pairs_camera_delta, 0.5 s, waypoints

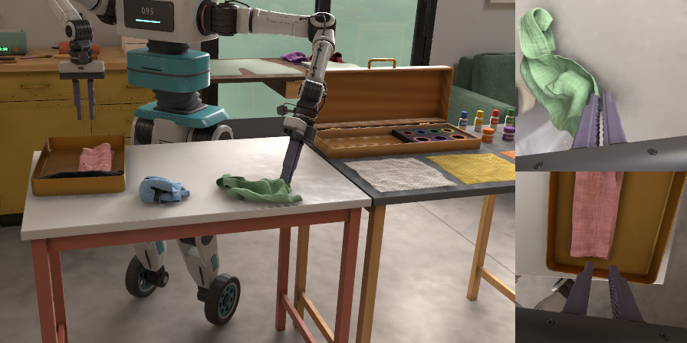R -532 -173 1833, -3 94 35, -98 5 -21, 25. L 79 21 1669, -29 96 -6, 48 20 86, 6. Base. Camera 618, 3 -94 -35

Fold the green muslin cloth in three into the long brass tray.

R: position x=+0 y=+0 z=+0 | L: position x=-1 y=+1 z=+1 grip=-6 | base forward=+0 left=+0 turn_left=+0.0
